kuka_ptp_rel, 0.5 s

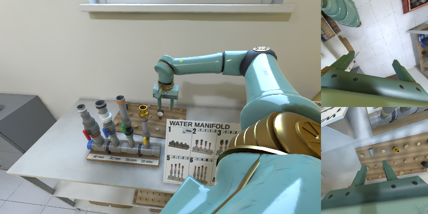R joints 112 74 -116 106 -120 96 -122, 422 -423 237, 2 -5 -100, 82 57 -1, 46. L joints 125 10 63 92 7 136 15, 212 579 529, 0 0 -100, 0 100 0, 110. Torso joints 394. Base. Head -46 40. Camera 107 -62 641, 53 -55 -64, -72 -70 0

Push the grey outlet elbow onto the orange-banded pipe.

R: PTP_REL {A1 -12.94, A2 -3.89, A3 -4.60, A4 -12.80, A5 8.26, A6 -20.46, A7 0.35}
L: PTP_REL {A1 0.22, A2 -0.05, A3 -0.06, A4 -0.09, A5 -0.22, A6 0.07, A7 0.00}
SET_torso({t1 -1.0})
